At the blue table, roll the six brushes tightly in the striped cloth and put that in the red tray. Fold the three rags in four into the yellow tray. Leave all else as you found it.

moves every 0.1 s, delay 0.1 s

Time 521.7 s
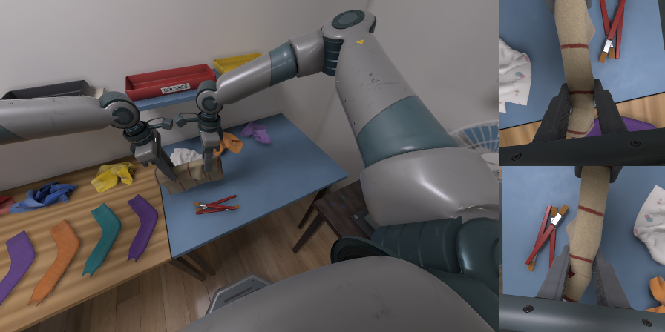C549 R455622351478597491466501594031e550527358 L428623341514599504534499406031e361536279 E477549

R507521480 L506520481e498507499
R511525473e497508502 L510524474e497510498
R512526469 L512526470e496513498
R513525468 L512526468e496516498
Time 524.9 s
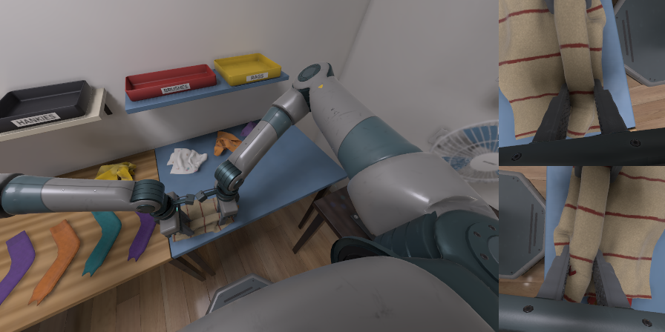C549 R468662316478597493466499594030e542552361 L440662306513599505534500406031e358561277 E477549

hold
hold
hold
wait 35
R501499499500499500510 L500499500500500500510
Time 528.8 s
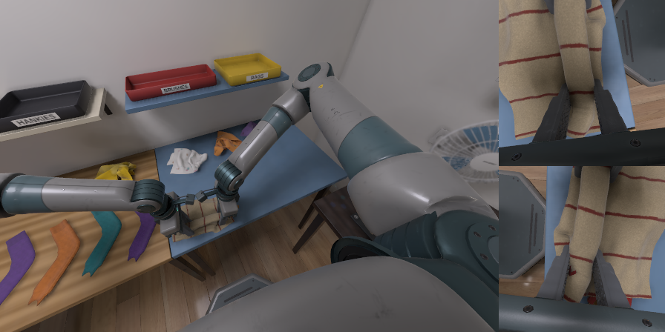C549 R468662316478597493466499594030e542552361 L440662306513599505534500406031e358561278 E477549

L500499500500500500509
hold
hold
hold
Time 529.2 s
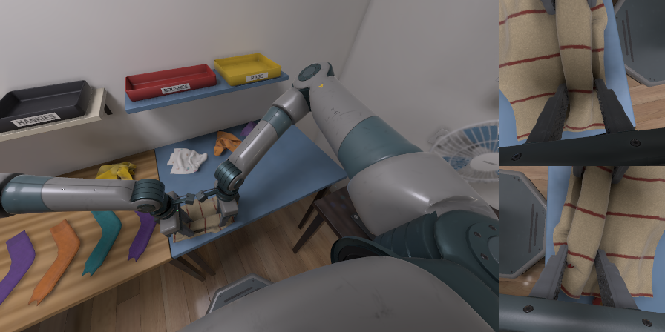C549 R468662316478597492465499594040e542552361 L440662306513599504534500406040e358561278 E477549

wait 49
L501499499
R501499499
hold
hold
R501491499 L501491499
R501482499500500500503e502484500 L501482499500500500503
R501474499e501475499 L501473499
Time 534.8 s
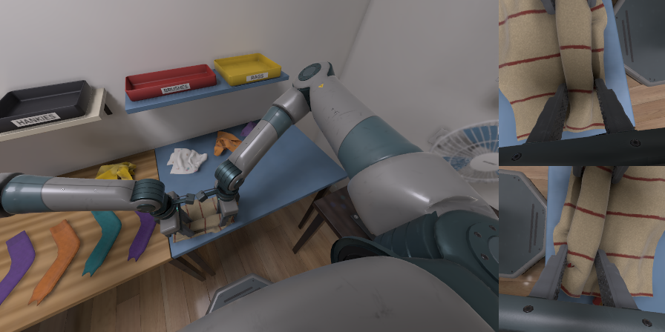C549 R468661316478597492465500594040e543551361 L440661306513599504534500406040e358561278 E477549

R500471499 L500470499
R500474499 L500474499
R500479499e502487498 L500479500e499483499
R501487500500501500500e503491499 L500487500500499500500
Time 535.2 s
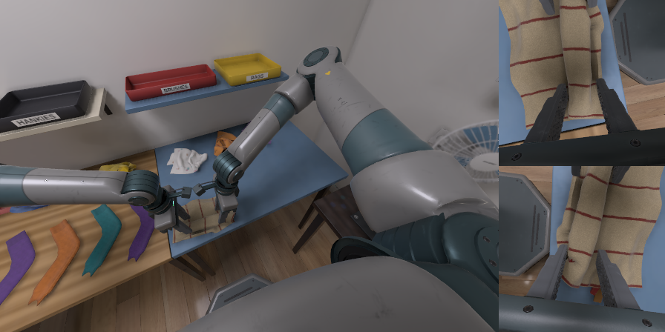C549 R468652316478597492465499594043e543543361 L440652306513599505534500406043e357554277 E477549

R501493500499502500500e501495499 L500493500500498500500
R501497501499504500500 L499497500500496500500
R500498501499506500500 L498498501499494500500
R501499502499508499500 L498499502499491500500
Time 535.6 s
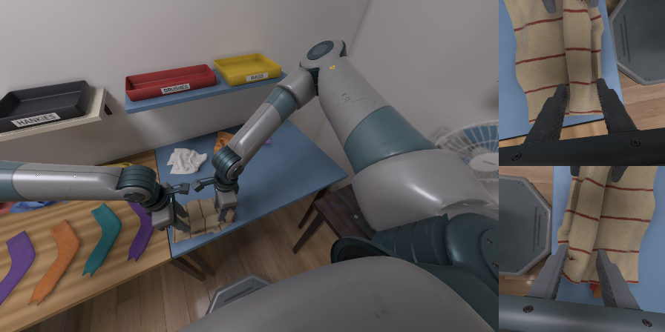C549 R468649316477597492468500595043e544540361 L440649306513599505536500407043e357551277 E477549

R501499503499509499500 L497498503499490500500
R501499504498511499500 L497498503499488500500
R500498505498513499500 L496498504499486500500
R500498505498515498500 L496499504498485499500
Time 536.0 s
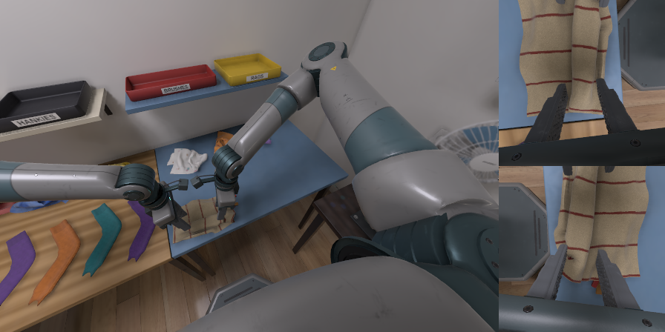C549 R468649317478597493478502598043e545541361 L439648307513599505547498412043e356551276 E477549

R501498506498516498500 L495499505498484499500
R501499507497516498500 L494499505498482499500
R501499508497517498503 L494498505498481500503
R501499508497518498500e502500500 L493498506498480500500
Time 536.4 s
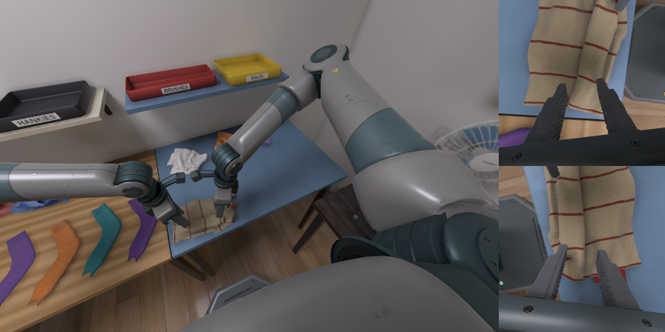C549 R468648320479598494498506600043e547542361 L437648309513599505564496423043e355553274 E477549

R500499508497520498500 L493498507498479500500e499499499
R500499508497520498500 L493499507498479500500
R500498508497520498500 L493499507497479499500
R501499508497520498500 L493499507497478499500
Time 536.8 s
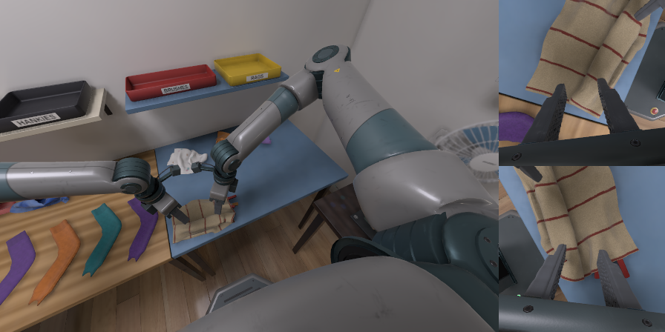C549 R468648323480598495522509597046e548543361 L434648312511599506582494443046e355553274 E477549

R501499509497521497500 L492498507497478499500
R500499510497521497500 L492498507498478500500
R500499510497521497500 L492499508498478500500
R501499509497520498500 L493499508498478500500
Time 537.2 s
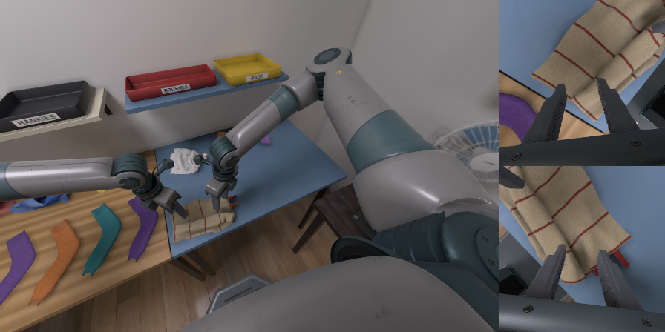C549 R468648327482598496547512588046e549544361 L431648315511599505594491467046e354554272 E477549

R501499509497520498500 L493499508497479500500
R500499509497519498500e500501500 L493499508497480500500e500499502
R500499509498518497500e497499500 L493499508498480500500
R500499510498517497500e498500500 L493499508498481500500
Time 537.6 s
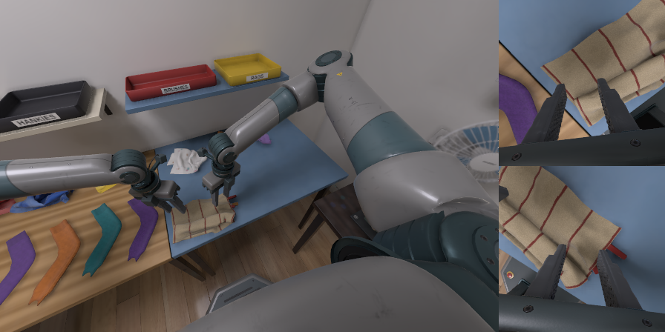C549 R468648330484599496567514573046e550545361 L429648318510599504599490494046e353554272 E477549

R500498509498517497500e498501500 L492499507498482500500
R500499509498516498500e499501500 L493499507498484500500
R499499509499514498500 L494499507499485501500
R500499508499512498500 L494499508499487501500
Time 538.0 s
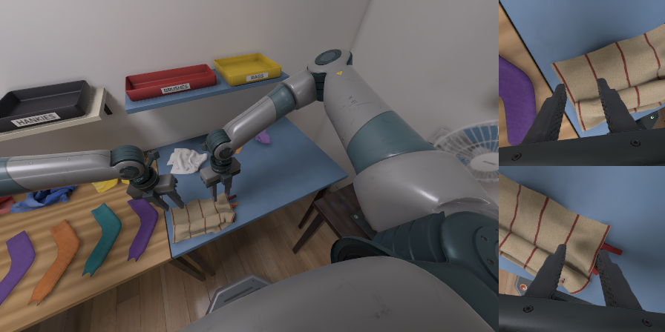C549 R468647334487599496582513556046e549545361 L426647321509600504598490517046e354554272 E477549

R499499508499511497500 L495499507499488501500
R499499508499510497500 L495499507499490500500
R499499507500508498500 L496499506499492501500
R499499506501505498500 L496499506499494501500
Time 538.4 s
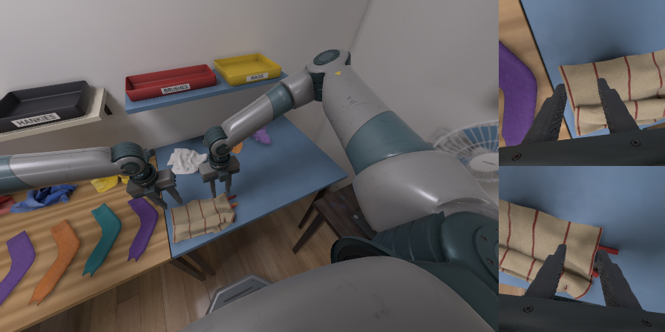C549 R468648337490599496590511543046e548545361 L423647324508600504594492533046e354554273 E477549

R499501506501503498500 L497500506499496501500
R497506505501502496500 L499506507499498502500
R494513505502501495500 L500513507498499504500
R492518503503500494500 L502518507498500505500
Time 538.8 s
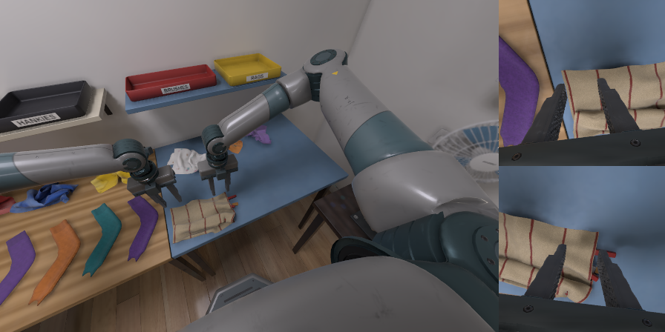C549 R467648340493600497592508538046e546545361 L422648327506600502592493538046e355555274 E477549

R492519502503500494500 L503519506498500505500
R495513500 L502513504
L502506501500500502500
hold
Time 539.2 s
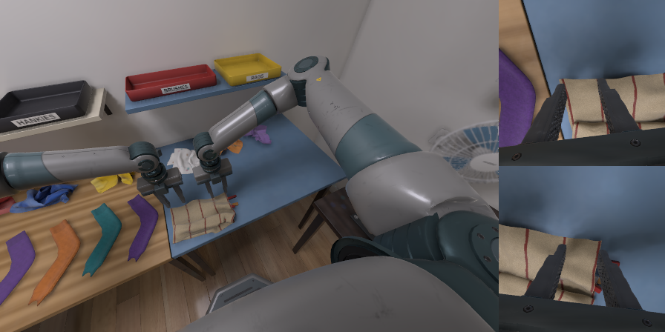C549 R464655341500600500592500538046e537548360 L423655329501600500592499538046e360558279 E477549

hold
hold
R500505501 L500504499
R499510502 L501509499
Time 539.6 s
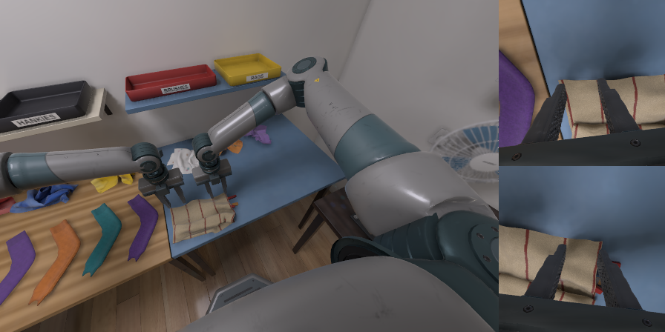C549 R464655341500600500592500538046e536548360 L423655329500600500592500539046e360558280 E477549

R498515503 L501515499
R497517503e492511500 L502517500e504508504
R498516503 L502516500e505510504
R498513502 L502513500e504509503
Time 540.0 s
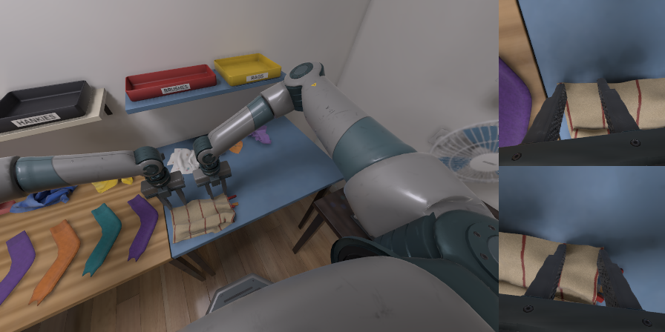C549 R463660342500600500592500538046e535552360 L423660329500600500592500539046e361561280 E477549

R499507501 L501507499e503507502
R500503500500500500497
R501501500500500500496 L500500499500500500497
L500500499500500500509
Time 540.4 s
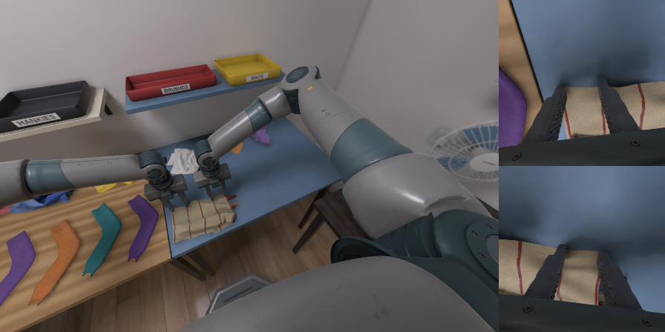C549 R462663343500600500592500538043e534553360 L423664329500600500592500538046e362563281 E477549

R502501500501500500503
L501499500
hold
hold
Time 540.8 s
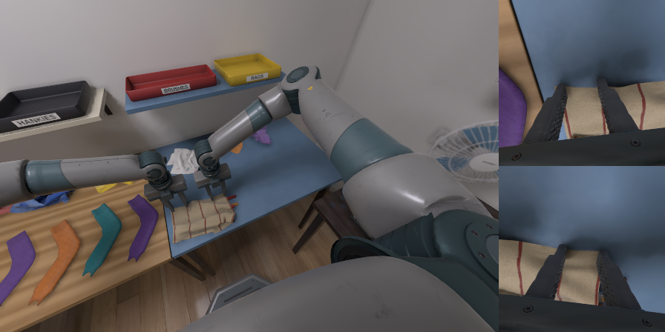C549 R462663343499600501592500538045e534553360 L423664329500600500592500539045e362563281 E477549

hold
R501501499500500499497 L500499499500500500497
hold
hold
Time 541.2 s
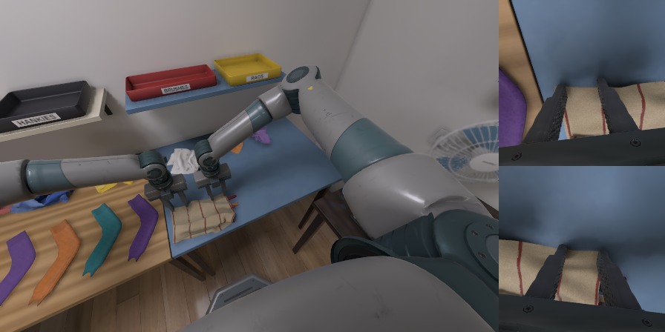C549 R462663343499600501592500538043e534553360 L423664329500600500592500538043e362563281 E477549

R502502499
R502502499500500500497 L501500500500500500497
hold
hold
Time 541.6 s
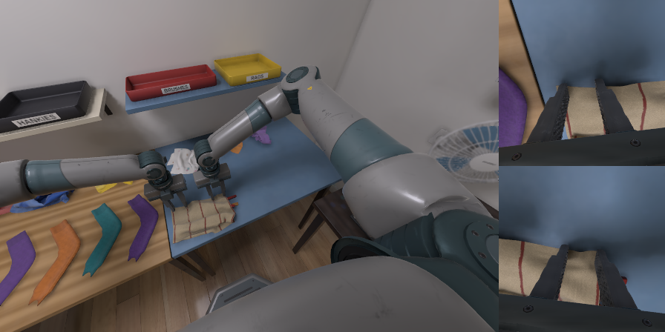C549 R462663343500600500592500538040e534554360 L423664329500600500592500539039e362563281 E477549

hold
R502502499500500499497 L500499499500500500497
hold
hold
